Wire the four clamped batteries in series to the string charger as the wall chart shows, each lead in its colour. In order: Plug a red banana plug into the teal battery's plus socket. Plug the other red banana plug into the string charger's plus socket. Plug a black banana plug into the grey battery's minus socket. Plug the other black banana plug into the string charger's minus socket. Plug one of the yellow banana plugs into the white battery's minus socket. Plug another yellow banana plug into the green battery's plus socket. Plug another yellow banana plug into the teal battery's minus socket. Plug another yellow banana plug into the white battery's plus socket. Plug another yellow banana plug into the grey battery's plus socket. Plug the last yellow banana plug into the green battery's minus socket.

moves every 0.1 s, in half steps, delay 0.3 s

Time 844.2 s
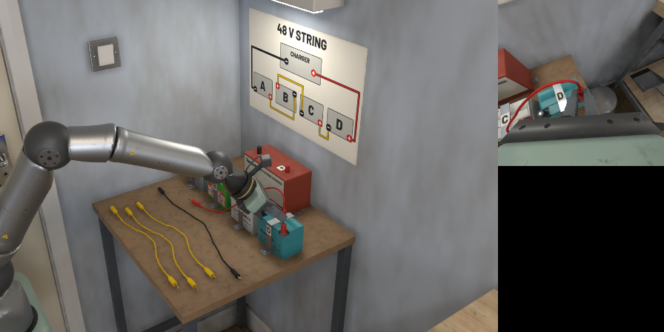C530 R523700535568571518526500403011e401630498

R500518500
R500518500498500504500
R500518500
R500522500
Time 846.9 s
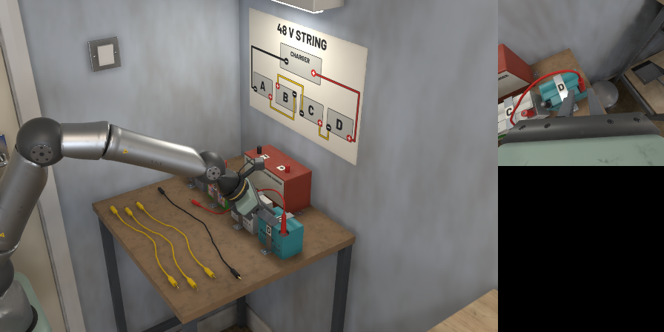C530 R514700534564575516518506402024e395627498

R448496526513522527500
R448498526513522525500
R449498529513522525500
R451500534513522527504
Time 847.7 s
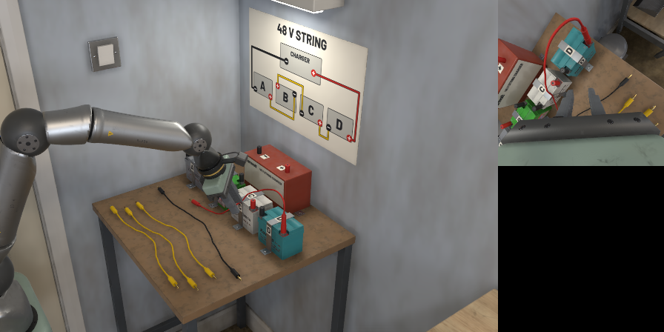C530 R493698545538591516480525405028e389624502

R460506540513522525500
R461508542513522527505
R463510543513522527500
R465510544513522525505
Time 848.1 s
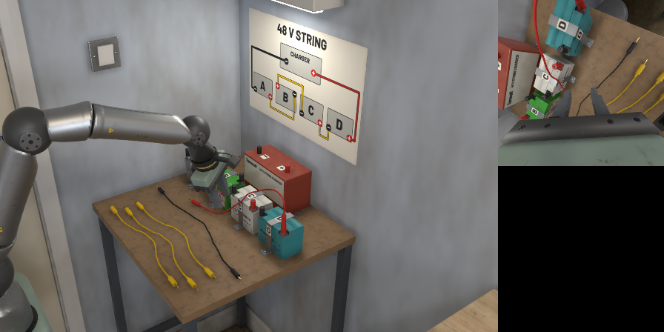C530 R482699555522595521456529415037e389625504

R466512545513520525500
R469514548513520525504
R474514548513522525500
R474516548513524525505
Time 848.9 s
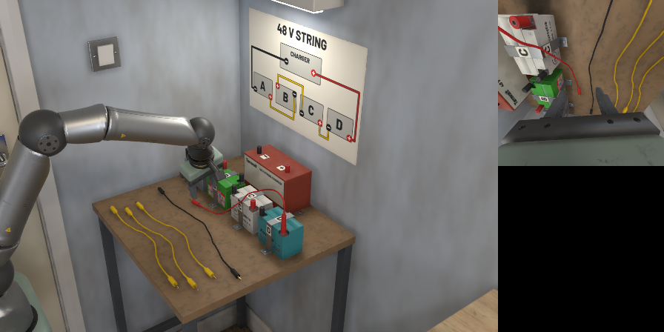C530 R468705576494592539421519442056e396629509

R480518548513522525500
R480518548513520525500
R481518546513518521500e517512501
R485514537509514515500e513508499
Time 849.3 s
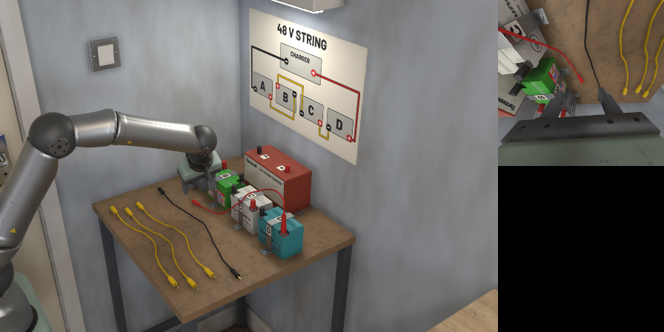C530 R464708585486586548410510457066e399631510

R493506517
hold
R500500500
hold
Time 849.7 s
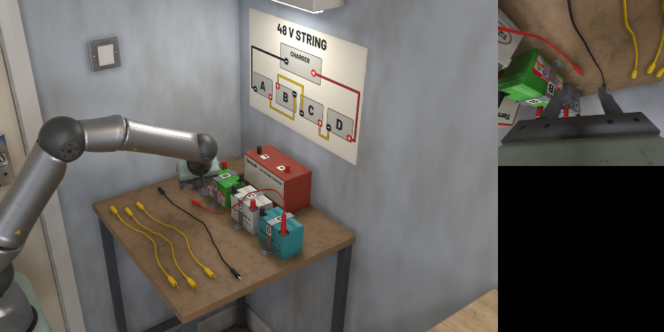C530 R461712594481580557405500468066e403633511

R501506503502500501486
R501520509506500502500
R498536514509500504481
R499546519513500505500
R499552519516500504500
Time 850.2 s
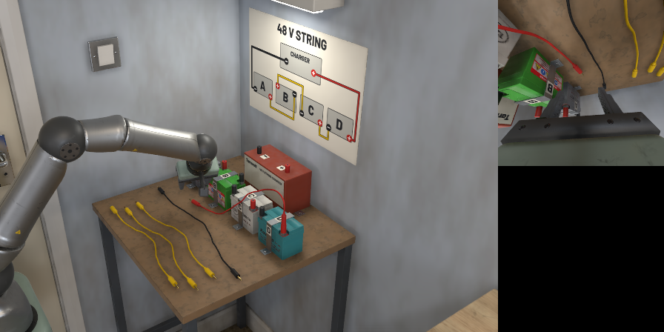C530 R460712595481580558405500468052e403633512

R500552515512500503500
R498546510507500503500
R498536504
R500522500
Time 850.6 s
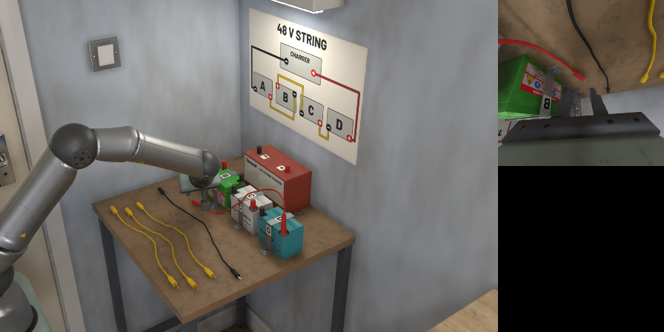C530 R460723599478572565405500468033e411639511

R500510500
hold
hold
R500502500500500500467
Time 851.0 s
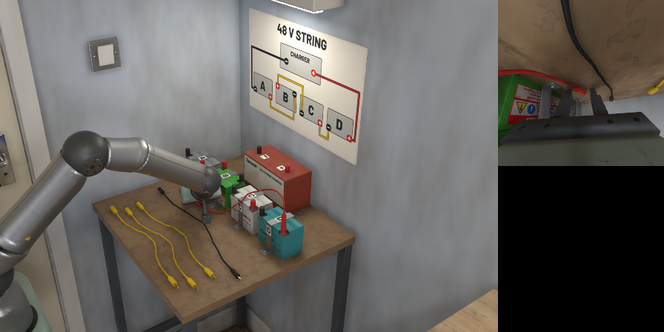C530 R460730600477571567405500468033e414642511

hold
hold
hold
hold
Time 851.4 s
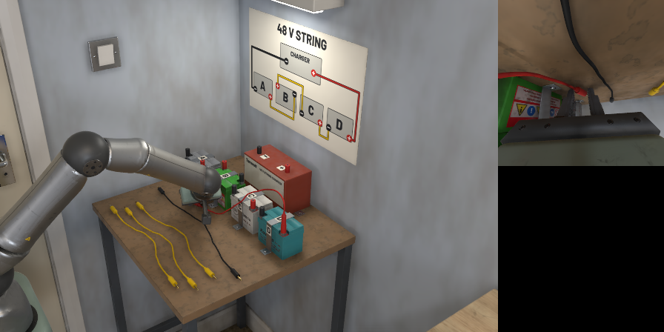C530 R460730600477571567405500468011e414642511

hold
hold
hold
hold
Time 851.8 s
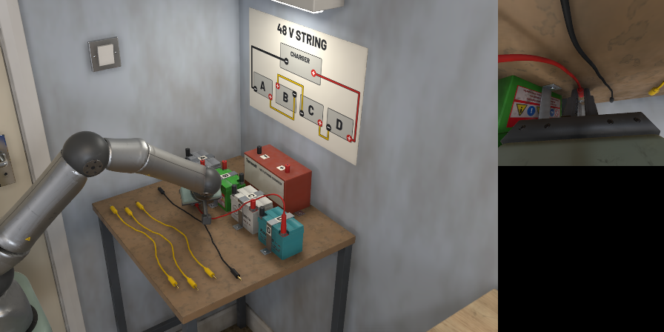C530 R460730600477571567405500468011e414642511

R503476499498496495500
R506452496495492487500
R512440488489486480500
R520442482485482474500
R524442478485480472500
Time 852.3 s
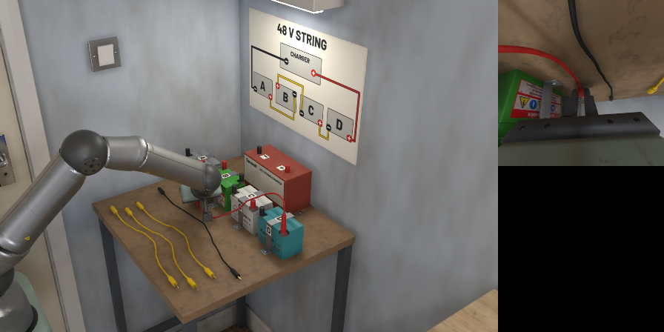C530 R461725599479573565406504465011e411639511

R524444473485478472500
R527448470484478472500
R527450470484480472500
R527450472485480472500
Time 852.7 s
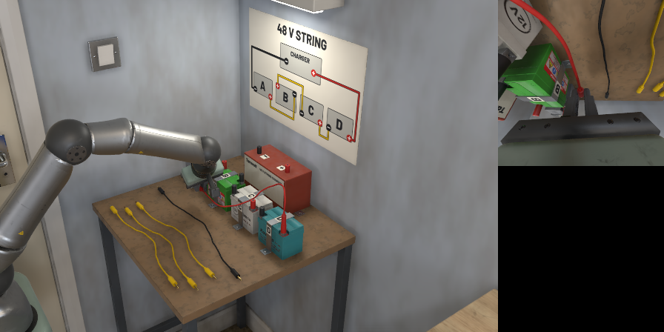C530 R465714595485582555414516452011e406636513

R527450470485480472500
R531452472485480472500
R533454473485478472500
R538458477484478470500
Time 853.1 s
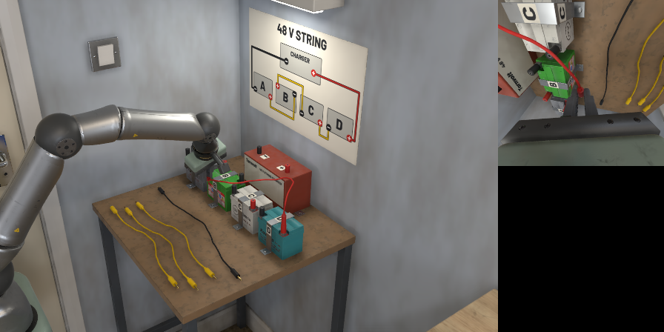C530 R471702588496590543427526437011e401632513

R543460481484480470500
R547464487485480472500
R551470491485480472500
R555476499486480471500
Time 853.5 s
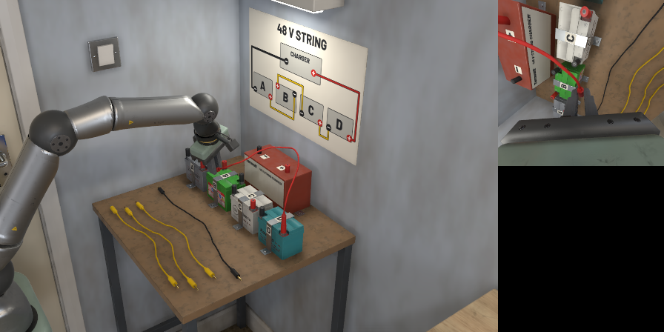C530 R479692582510594532446532422011e398631514

R557482504486480471500
R558488511484480472500
R557494515484480472500
R555498518486480471500
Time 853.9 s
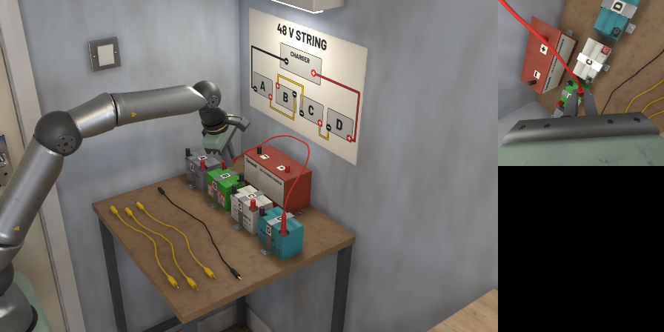C530 R491686581526593524466532412011e399632516

R555500518486480471500
R554500522486478470500
R554502522486478471500
R553502520486480470500
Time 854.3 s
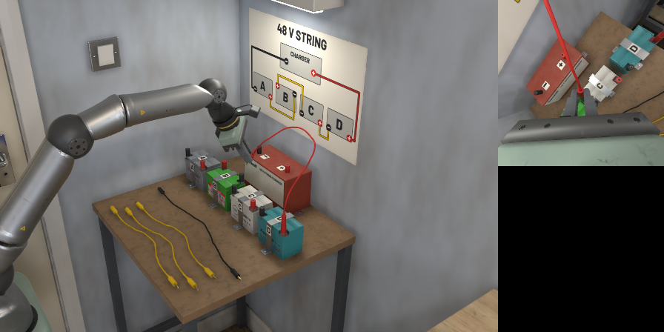C530 R505684585545588518490525404011e404638523

R552504521485480472500
R552502521485480472500
R553504520486480470500
R547504517488484476500
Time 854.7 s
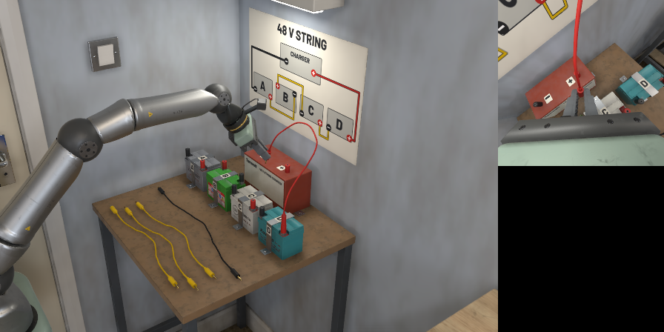C530 R515685589558579517508515401011e407641526

R540502514492490484500
R525502508497494492500
hold
hold
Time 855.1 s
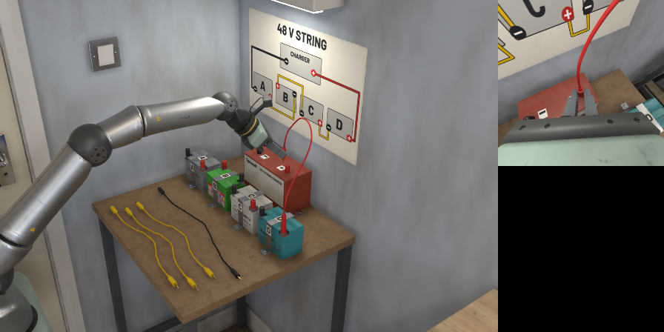C530 R528686593571568518524501403011e412648531

hold
hold
hold
hold
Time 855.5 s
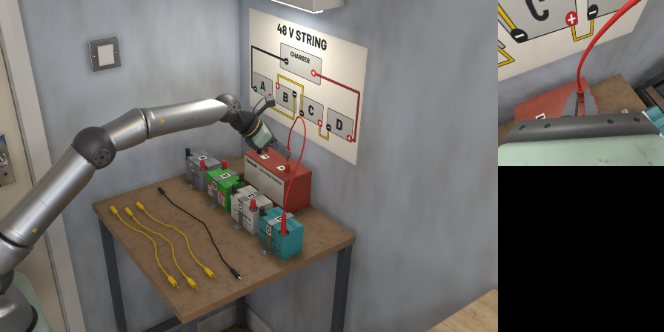C530 R529686593571568519525501403011e413649531

R500502500
R500506500499498497500e502498494
R502510501e502500494
R502510501e501500498
R499512502
R498510499
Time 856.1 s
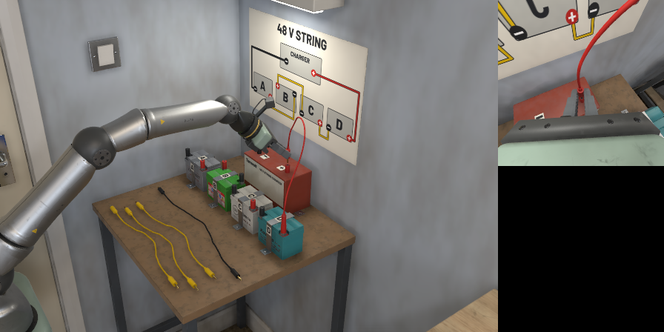C530 R529687593571567519526500403011e413648530

R500510500
R500510500
R500514500
R502516501499500502500
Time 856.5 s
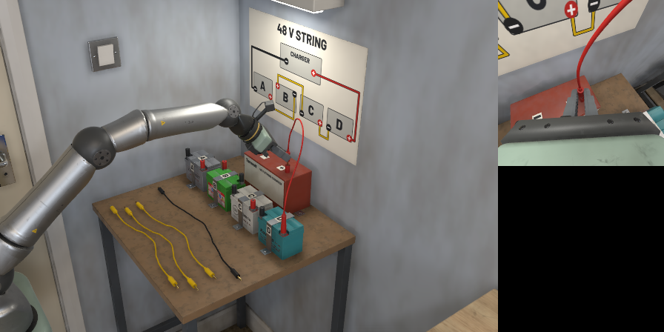C530 R529689593572567519526500403011e413648530

R502520501498500504500
R502518501498500504500
R502520501
R502524501498500504500
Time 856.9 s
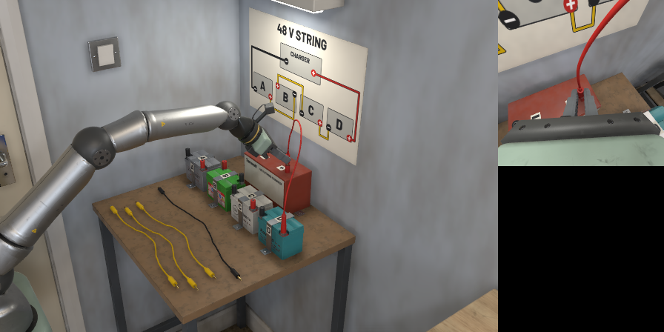C530 R529691593571567519526500403011e413648530

R502528501
R502532501
R502528501498500506500
hold
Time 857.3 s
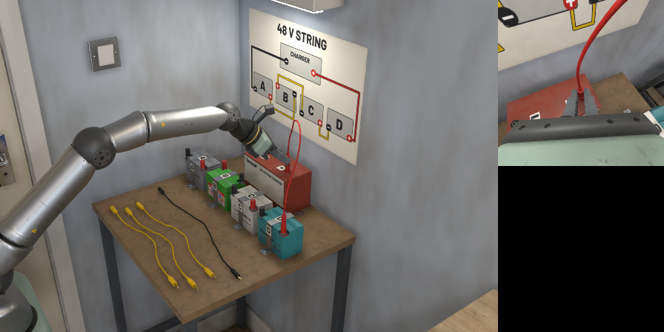C530 R529692593571567519526500403011e413649530

hold
R502520501498500504500
R502516501
R500510500
R500506500499500502500
R500500500
R500496500500500500500
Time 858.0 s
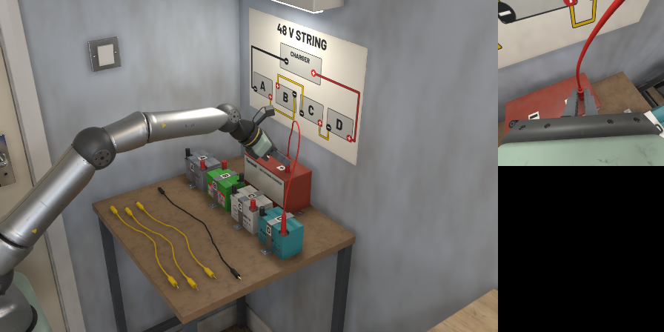C530 R529692594571567519526500404011e413649530

hold
hold
R500496500500500500513
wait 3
R493498497500502500500
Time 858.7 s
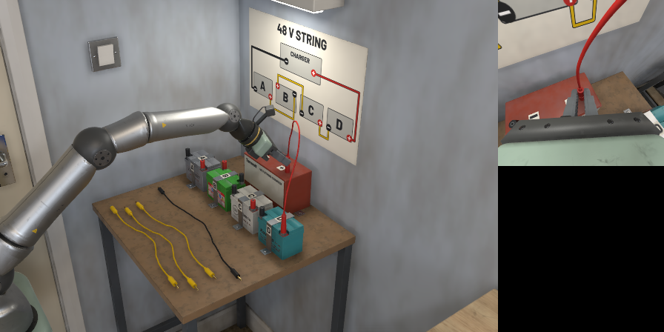C530 R529692594571568519526500404023e413649530

R473492493502504505500
R453488494505508513500
R444492494509512521500
R440500499510516528500
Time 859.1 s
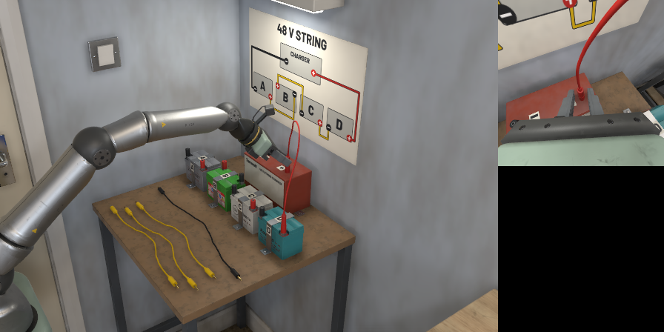C530 R528692593571568519526500403024e412648530

R439504501509518530500
R439508507511518531500
R440512510511518531500
R442514510511518531500
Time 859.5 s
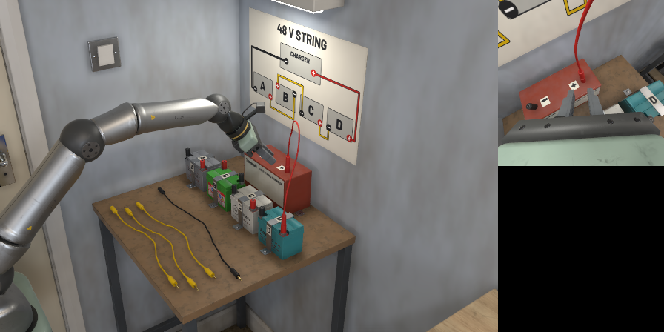C530 R514690592560578517514510402024e406641528

R443514513511518531500
R443516513511518531503
R442518515511518531500
R442516515510518528505
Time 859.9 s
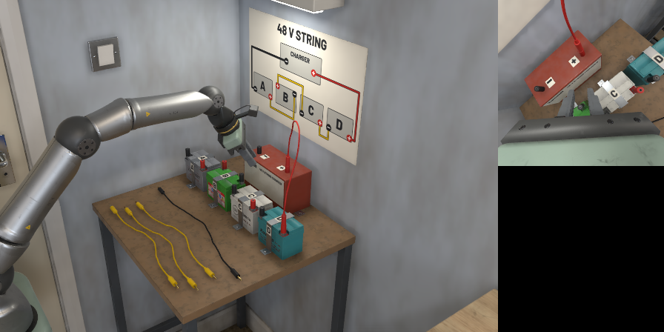C530 R501693595544588517497521402024e405640528

R445516514510516528500
R445516514511516531505
R444516514511518531500
R444516516511518531505
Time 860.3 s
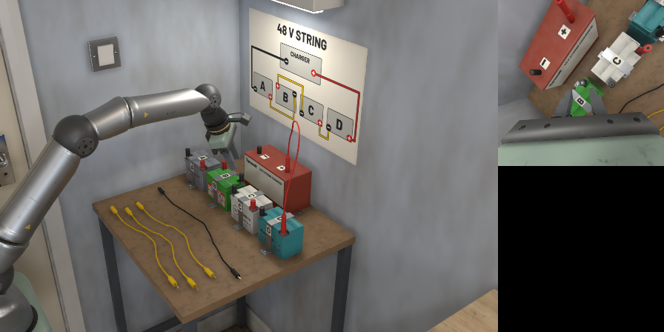C530 R490696598528594520480526406032e404640528

R443518513511518531500
R444518514512518529505
R442516515512518529500e501494481
R445516514511518531504e503496482
